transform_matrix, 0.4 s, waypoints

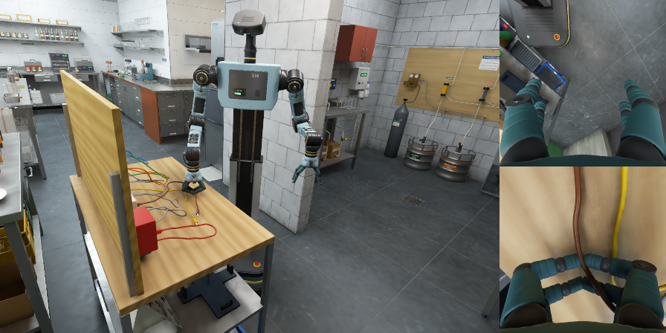R 339 -233 854, 2 0 -100, 33 -94 0, 0, tips 19 -6 107, 19 7 107, -19 4 109, -19 -5 109. L 272 340 952, 0 0 -100, 0 100 0, 112, tips 19 66 131, 19 -66 131, -19 -66 131, -19 66 131. Base. Camera 1543 106 1540, -92 -5 -39, -7 100 5
right matrix: 0.942 0.334 0.016 0.339 0.334 -0.943 0.002 -0.233 0.016 0.004 -1.000 0.854; gripper: 0.000; thumb: 0.019 -0.006 0.107; index: 0.019 0.007 0.107; middle: -0.019 0.004 0.109; ring: -0.019 -0.005 0.109
left matrix: -1.000 0.000 -0.003 0.272 0.000 1.000 0.003 0.340 0.003 0.003 -1.000 0.952; gripper: 0.112; thumb: 0.019 0.066 0.131; index: 0.019 -0.066 0.131; middle: -0.019 -0.066 0.131; ring: -0.019 0.066 0.131
base: 0.000 0.000 0.000

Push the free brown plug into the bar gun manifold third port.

right matrix: 0.865 0.501 0.013 0.326 0.501 -0.865 0.007 -0.209 0.015 0.000 -1.000 0.857; thumb: 0.019 0.008 0.096; index: 0.019 -0.012 0.088; middle: -0.019 -0.016 0.086; ring: -0.019 0.015 0.087
left matrix: -1.000 0.000 -0.002 0.271 0.000 1.000 0.002 0.340 0.002 0.002 -1.000 0.952
